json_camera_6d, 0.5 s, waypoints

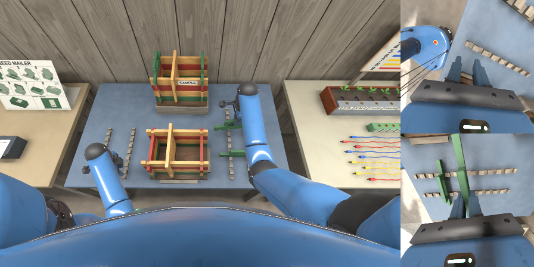R 180 -60 888, 0 46 89, -12 -88 45, 13. L -385 176 869, 0 47 88, -26 -85 45, 29. Base. Head 0 62. Camera 967, 0 -47 -88
{"right": {"position": [0.180, -0.060, 0.888], "rotation": [-0.992, 0.109, -0.057, -0.123, -0.883, 0.454], "gripper": 0.013}, "left": {"position": [-0.385, 0.176, 0.869], "rotation": [-0.964, 0.232, -0.127, -0.264, -0.851, 0.454], "gripper": 0.029}, "base": [0.000, 0.000, 0.000], "head": [0.001, 1.082]}

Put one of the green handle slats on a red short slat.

{"right": {"position": [0.097, -0.076, 0.810], "rotation": [-0.918, 0.358, -0.169, -0.395, -0.855, 0.336], "gripper": 0.000}, "left": {"position": [-0.384, 0.176, 0.868], "rotation": [-0.964, 0.232, -0.127, -0.264, -0.851, 0.454], "gripper": 0.029}, "base": [0.000, 0.000, 0.000], "head": [0.001, 1.082]}
